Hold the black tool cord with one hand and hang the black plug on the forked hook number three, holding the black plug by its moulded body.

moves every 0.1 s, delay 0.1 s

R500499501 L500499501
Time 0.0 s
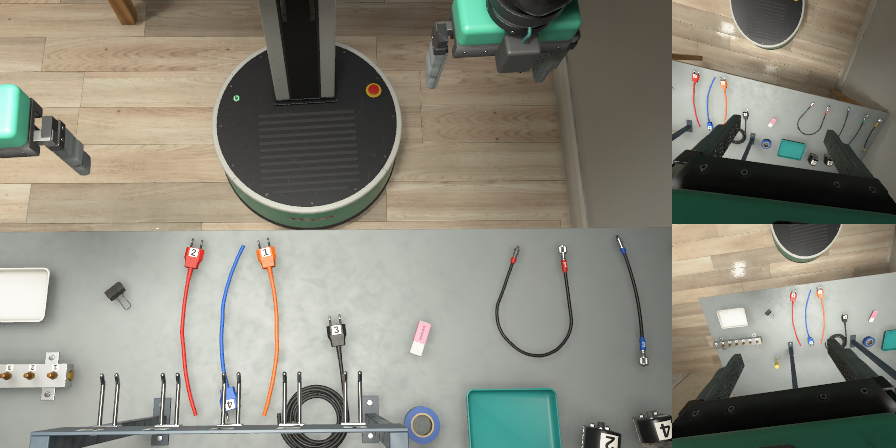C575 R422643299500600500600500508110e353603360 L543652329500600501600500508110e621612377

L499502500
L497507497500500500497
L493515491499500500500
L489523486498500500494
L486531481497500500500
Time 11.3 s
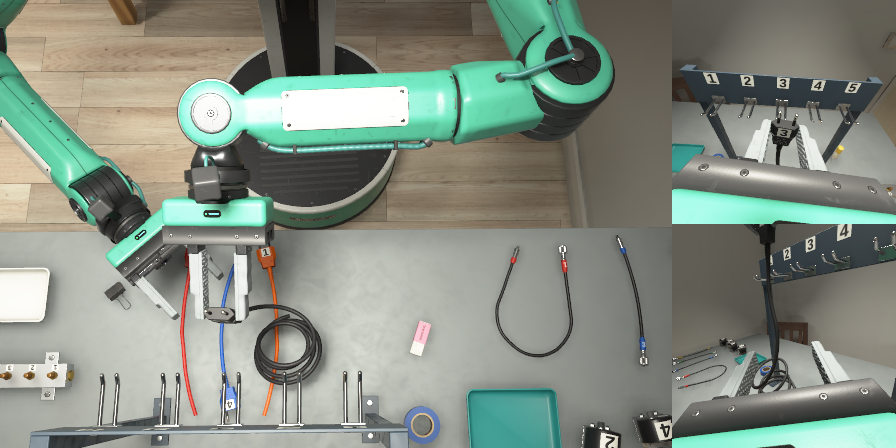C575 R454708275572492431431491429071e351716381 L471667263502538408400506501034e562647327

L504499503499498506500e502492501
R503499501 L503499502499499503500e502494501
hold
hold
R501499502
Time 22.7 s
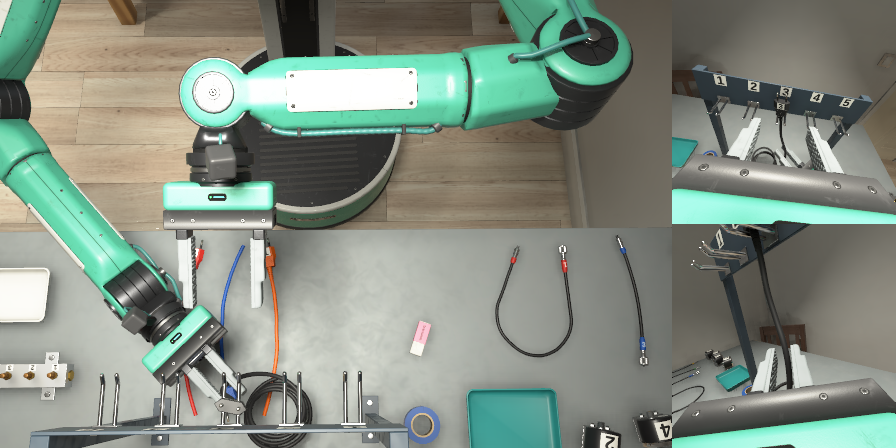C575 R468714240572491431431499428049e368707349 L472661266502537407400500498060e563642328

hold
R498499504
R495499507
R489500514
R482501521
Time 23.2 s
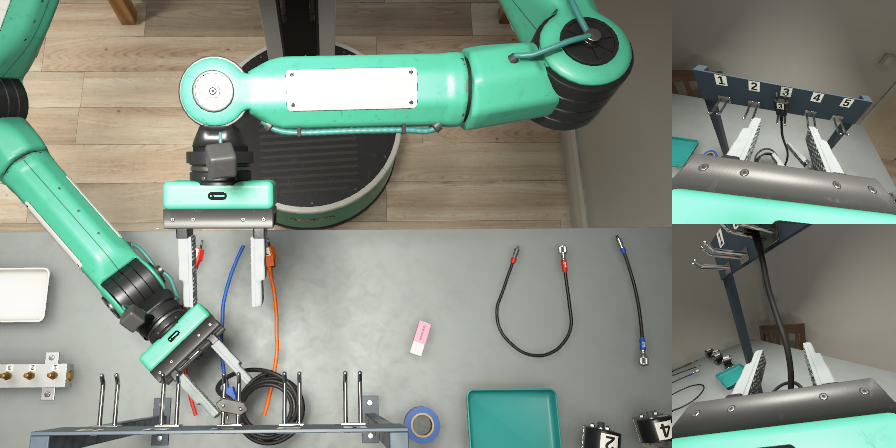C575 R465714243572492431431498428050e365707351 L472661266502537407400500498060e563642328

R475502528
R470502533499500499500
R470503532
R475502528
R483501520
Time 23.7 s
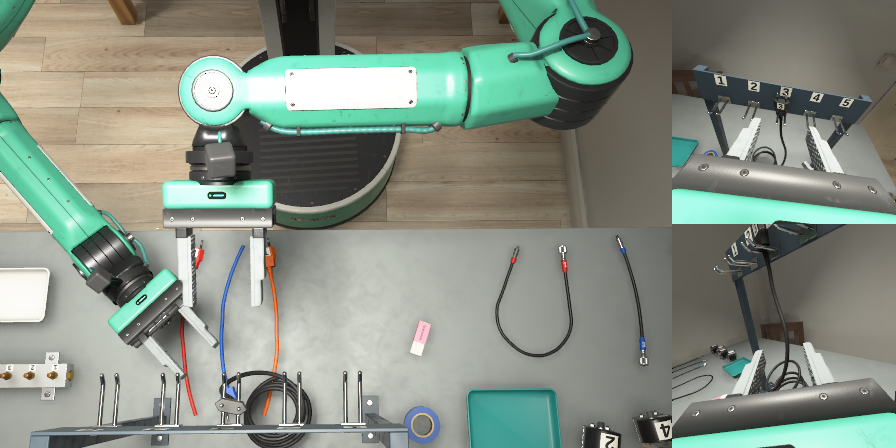C575 R451716256572491431430498428050e351706366 L472661266502537407400500498060e563642328

R489500513
R495500508
R499499504
hold
hold
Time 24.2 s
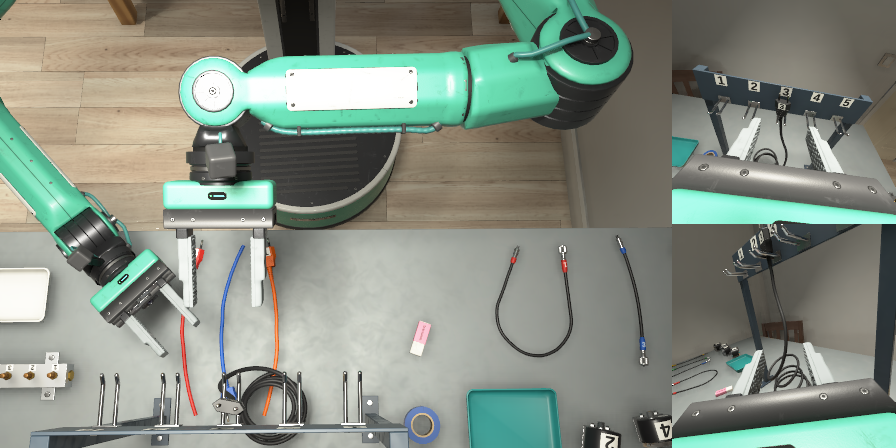C575 R447716261572491431430498428050e348704369 L472661266502537407400500498060e563642328

hold
hold
hold
hold
hold
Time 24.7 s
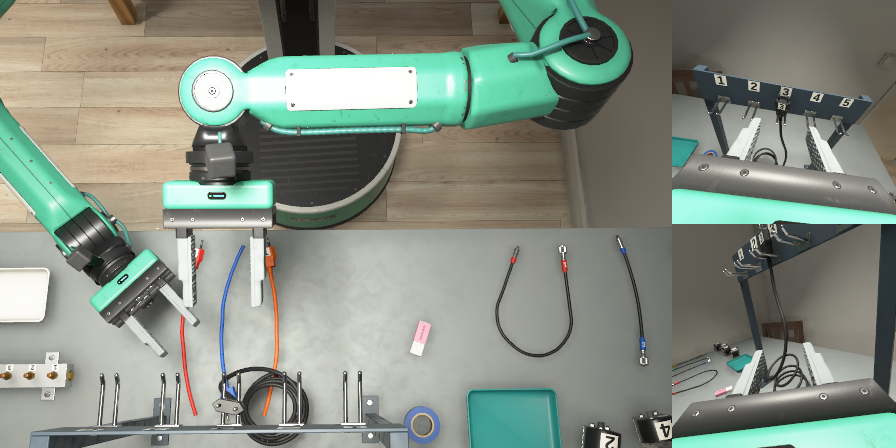C575 R447716261572491431430498428050e348704369 L472661266502537407400500498060e563642328

hold
hold
hold
hold
hold
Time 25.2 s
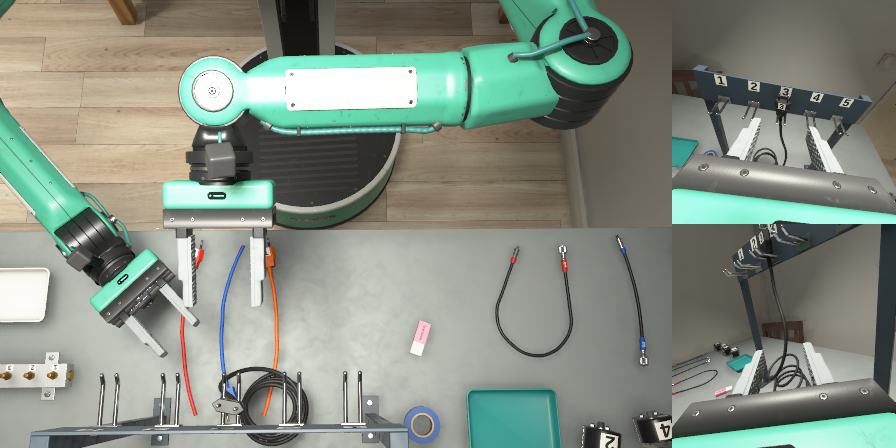C575 R447716261572491431430498428050e348704369 L472661266502537407400500498060e563642328

hold
hold
hold
hold
hold
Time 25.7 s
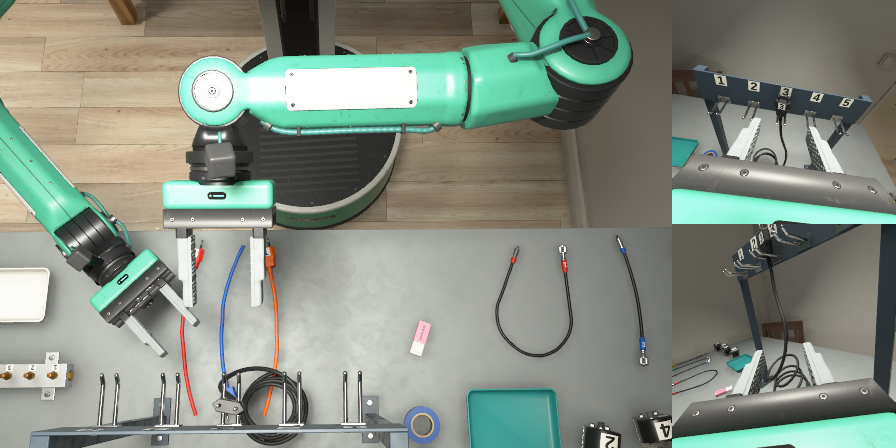C575 R447716261572491431430498428050e348704369 L472661266502537407400500498060e563642328

hold
hold
hold
hold
hold
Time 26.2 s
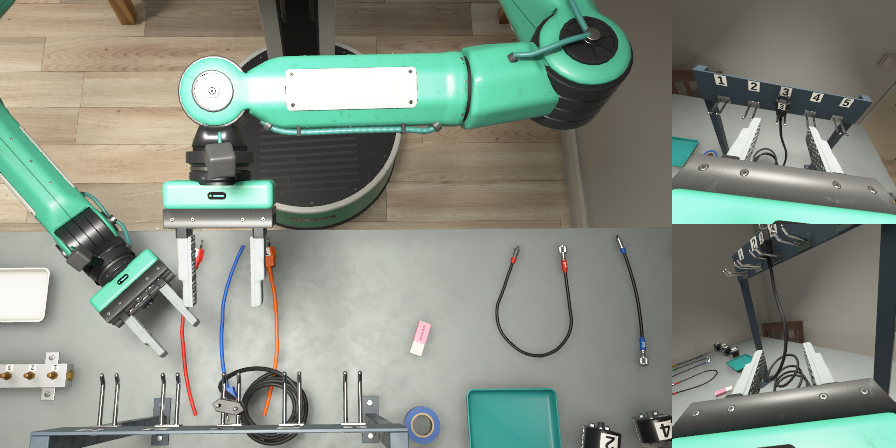C575 R447716261572491431430498428050e348704369 L472661266502537407400500498060e563642328

done
